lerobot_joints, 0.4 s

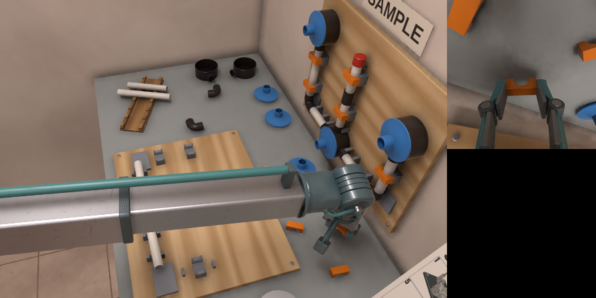R joints 6 85 264 266 14 -72 -46, 1090 -53 889, 26 20 -95, -61 79 0, 39. Torso joints 696. Base. Camera 682 -455 1662, 20 66 -72, 96 -28 1
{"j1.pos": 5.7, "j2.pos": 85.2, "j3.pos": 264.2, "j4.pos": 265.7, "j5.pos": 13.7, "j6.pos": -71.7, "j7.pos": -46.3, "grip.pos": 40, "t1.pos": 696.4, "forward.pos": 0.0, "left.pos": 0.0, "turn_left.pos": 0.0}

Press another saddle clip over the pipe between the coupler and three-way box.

{"j1.pos": 2.5, "j2.pos": 88.0, "j3.pos": 217.5, "j4.pos": 218.9, "j5.pos": 9.5, "j6.pos": -72.8, "j7.pos": -32.1, "grip.pos": 29, "t1.pos": 696.3, "forward.pos": 0.0, "left.pos": 0.0, "turn_left.pos": 0.0}
